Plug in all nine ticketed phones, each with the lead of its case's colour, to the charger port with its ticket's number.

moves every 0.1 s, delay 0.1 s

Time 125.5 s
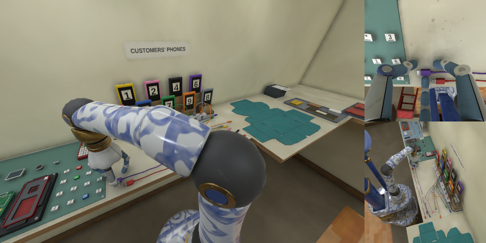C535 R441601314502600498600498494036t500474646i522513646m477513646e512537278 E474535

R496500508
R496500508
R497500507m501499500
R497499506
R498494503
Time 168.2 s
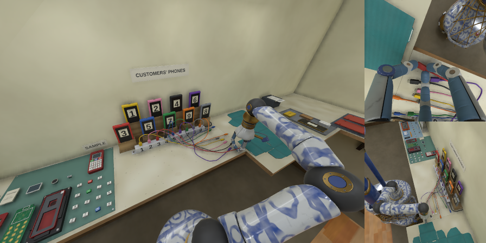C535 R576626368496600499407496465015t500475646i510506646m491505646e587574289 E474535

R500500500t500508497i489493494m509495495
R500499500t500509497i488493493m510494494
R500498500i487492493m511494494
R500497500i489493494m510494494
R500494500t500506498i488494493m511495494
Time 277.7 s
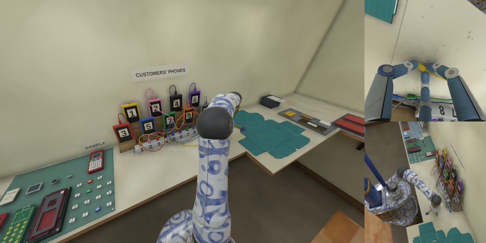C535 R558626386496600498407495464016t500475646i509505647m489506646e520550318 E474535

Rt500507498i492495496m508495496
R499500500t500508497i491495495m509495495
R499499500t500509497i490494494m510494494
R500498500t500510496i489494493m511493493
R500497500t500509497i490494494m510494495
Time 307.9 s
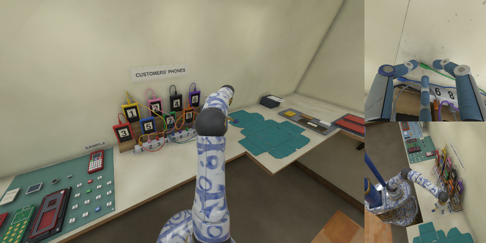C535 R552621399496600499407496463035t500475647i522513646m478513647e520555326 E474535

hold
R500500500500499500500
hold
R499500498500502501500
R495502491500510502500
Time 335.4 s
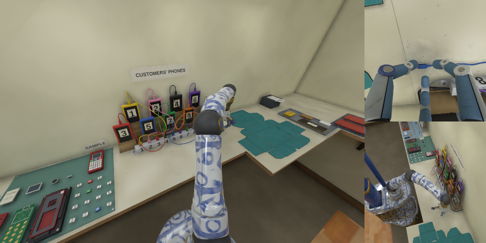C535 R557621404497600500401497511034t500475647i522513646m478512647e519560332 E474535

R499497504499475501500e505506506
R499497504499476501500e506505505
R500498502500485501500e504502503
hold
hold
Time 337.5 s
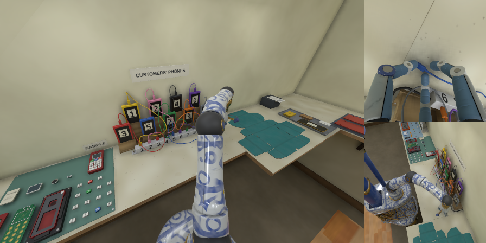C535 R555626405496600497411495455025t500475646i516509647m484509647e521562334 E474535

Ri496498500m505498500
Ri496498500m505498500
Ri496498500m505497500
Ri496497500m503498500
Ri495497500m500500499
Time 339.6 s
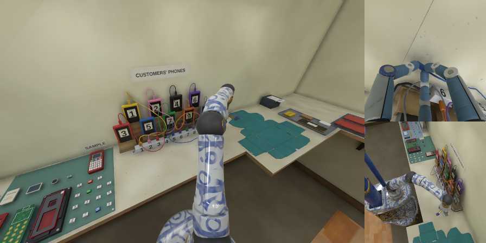C535 R555621404496600497411495455010t500478646i508502645m492503646e522562333 E474535

hold
hold
R497484496504506502500
R492466491508512504500
R480453483511518507500
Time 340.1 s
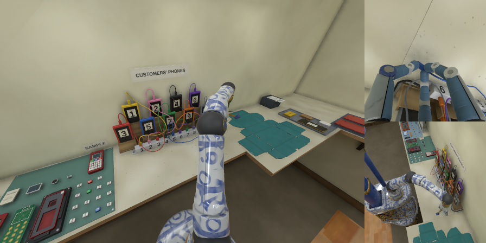C535 R555618404495600499409495458010t500478646i508502645m492502646e522560331 E474535

R467452480513522509500
R456454476514524511500
R449458475513524513500
R445465476512523515500
R441468476512523516500
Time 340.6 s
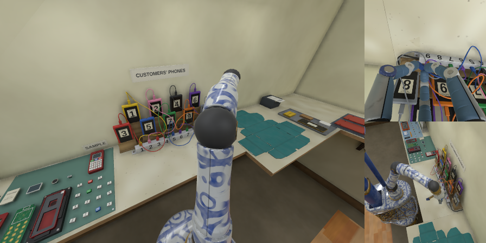C535 R537595395484595526401485493010t500478646i508502645m492502646e517542303 E474535

R439472476511522518500
R437475478510521519500
R437479480510520520500
R435480480510520522500
R436484482509519523500
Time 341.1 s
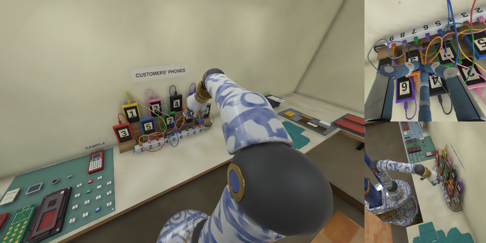C535 R504580384472579554415454524010t500478646i508502645m492502646e526537269 E474535

R435487485509518524500
R436492489509516525500
R438496493509515527500
R442502500508514528500
R448508506508512527500
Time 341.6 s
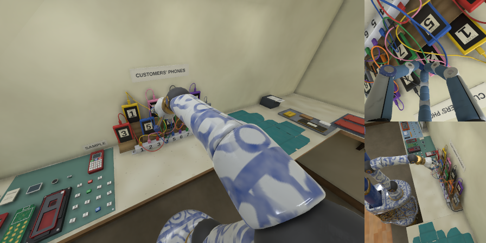C535 R470574378464554576452419534010t500478646i508502645m492502646e526539256 E474535

R462512512506508522500
R478513514504505516500
R491509511502503509500
hold
hold
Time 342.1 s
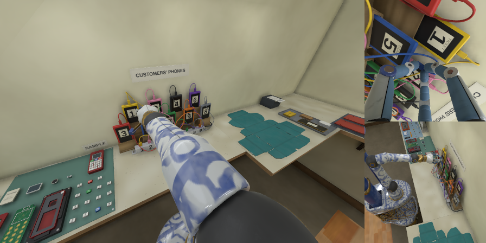C535 R453578382461533586486406530010t500478646i508502645m492502646e513539257 E474535

hold
hold
hold
R501500501
hold
hold
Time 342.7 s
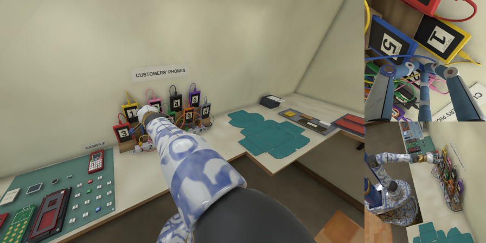C535 R453578383460533586486406530010t500478646i508502645m492502646e513539258 E474535

hold
R500501500
R500503500500500501500
R500504500
R500504500
R500503501
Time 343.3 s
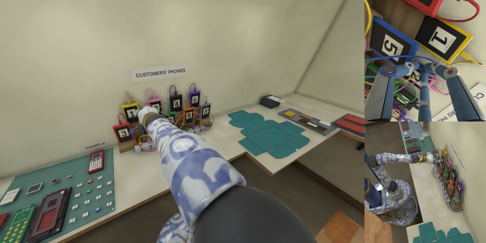C535 R453579383460533586487405530010t500478646i508502645m492502646e513539258 E474535

R500502501
R500502501
R500504501
R500506501
R500508500
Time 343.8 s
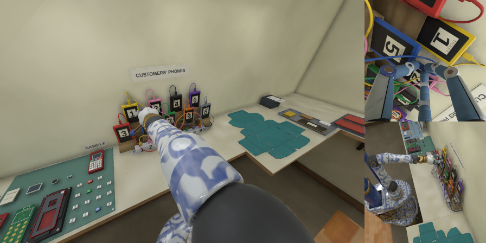C535 R453581383460532586487405530009t500478646i508502645m492503646e512539259 E474535

hold
hold
hold
R500507500
R500509500498500499500
R499508500492500496500
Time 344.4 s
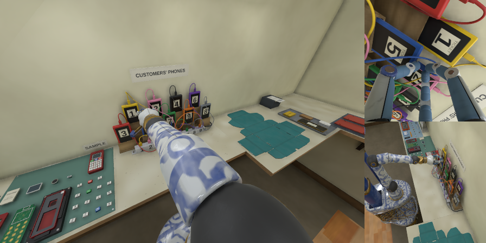C535 R453582383460532586487405529010t500480645i508505646m492505646e512539259 E474535

R499506500486500493500
R499504501482500491500
R500503501481500491500t500504499i481488488m520487487
R499504501481500491500t500501500
R499504501484500492500
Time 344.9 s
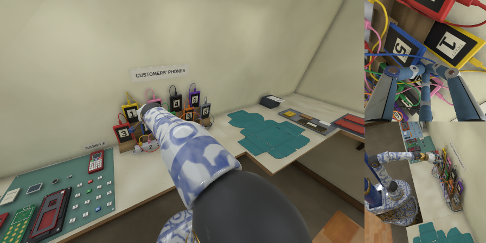C535 R453582383465553577478415548003t500491640i508505646m492506646e512538263 E474535

Rt500501500i481488487m521487486
hold
Ri480489487
R499500501500500500500
hold
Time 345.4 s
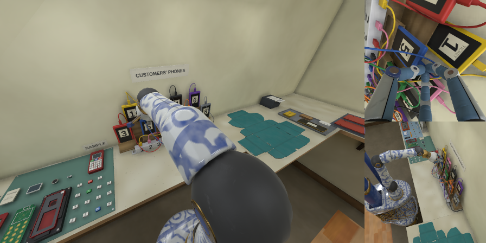C535 R453582383469564570473423558001t500492641i508504646m492505646e512537269 E474535

R500502500t500501500m522489487
hold
Rt500502499
Rt500503499i479491487m522490486
hold
hold
Ri478491486
Rm523490485
hold
hold
Rt500503498
hold
hold
Rt500503499
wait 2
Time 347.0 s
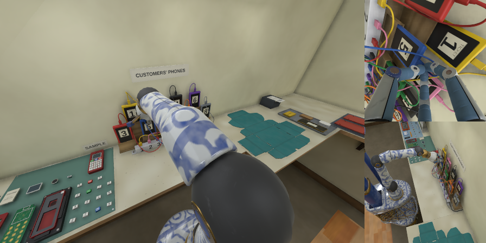C535 R453581383469564570473423558000t500491642i508501646m493501647e513537268 E474535

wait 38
Rt500505497i476490484m525488483
Rt500514491i466484471m535482469
Rt500520486i460481460m541479458e507499506
hold
Ri460481459e509499508
hold
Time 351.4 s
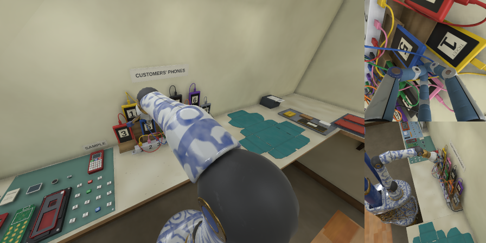C535 R453581383469564570473423558000t500494640i508500646m493500647e514537269 E474535

Re509500508
hold
Re507500507
hold
Re507500507
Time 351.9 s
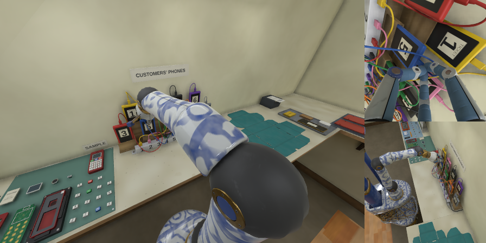C535 R453581383468564570473423558000t500494640i508500646m493500647e519537272 E474535

hold
Re507500507
hold
Re507500508
Rt500516488i460481460m540480459
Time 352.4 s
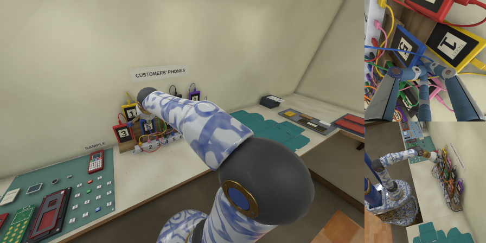C535 R453581383468564570473423558000t500494640i508500646m493500647e522537274 E474535

R499503500t500505495i473488477m527488476e504501506
R499501500t500481505i504506497m497505496
Rt500465506i529520500m471521500
Rt500467507i534524501m466524501
R501498498t500476503i530521501m468521501
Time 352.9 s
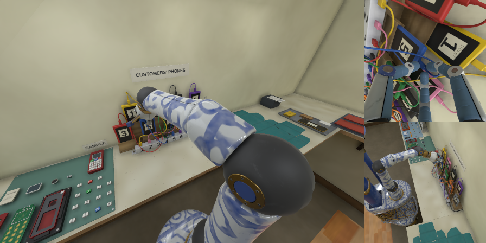C535 R453581383469564570473423558031t500471645i519509646m482510646e524537276 E474535

R502497497i516511500m485509500
R503494494i509506500m496502500
R504491490i506504500m501499500
R508487483i505503500
R512484475i499499500
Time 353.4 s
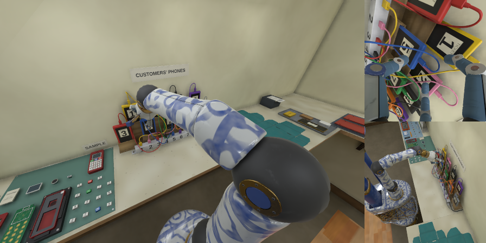C535 R455578380469564570473423558078t500455647i543525646m460523647e527537275 E474535

R518480464i496497500
R522477456
R525477451
R524479452e538514480
R520484460
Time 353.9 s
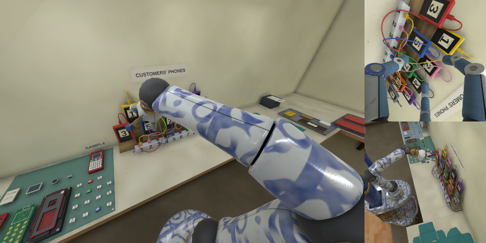C535 R465567359469564570473423558075t500455647i540523646m461523646e544541264 E474535

R513489473
R507495486
hold
hold
R499500500
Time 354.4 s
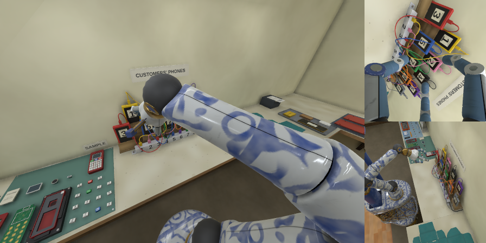C535 R470563349469564570473423558075t500455647i540523646m461523646e553546259 E474535

hold
hold
hold
R499500500
hold
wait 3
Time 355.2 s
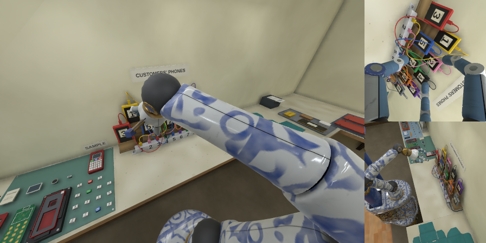C535 R470563349469564570473423558075t500455647i540523646m461523646e553545259 E474535

hold
hold
hold
hold
hold
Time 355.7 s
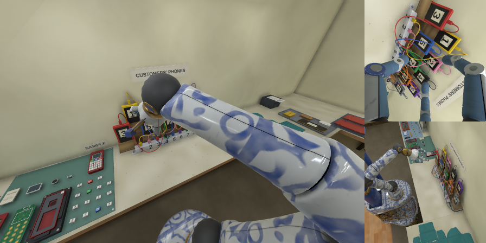C535 R470563349469564570473423558075t500455647i540523646m461523646e553545259 E474535

done
